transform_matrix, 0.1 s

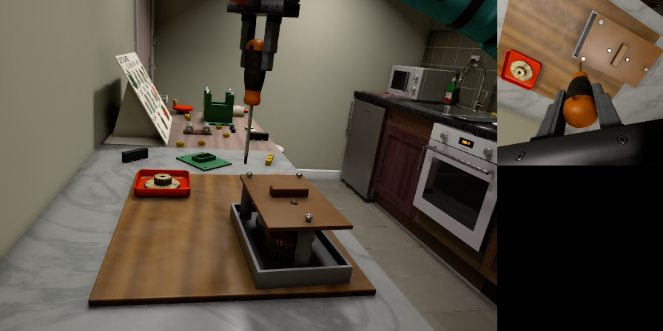R 781 -101 312, 1 0 -100, -80 60 -1, 33. Camera 775 509 334, 0 -95 -32, -100 -4 9
matrix: -0.602 -0.798 0.010 0.781 -0.798 0.602 0.004 -0.101 -0.009 -0.006 -1.000 0.312; gripper: 0.033

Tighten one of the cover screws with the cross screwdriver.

matrix: -0.470 -0.883 0.000 0.773 -0.883 0.470 -0.003 -0.099 0.002 -0.001 -1.000 0.301; gripper: 0.023
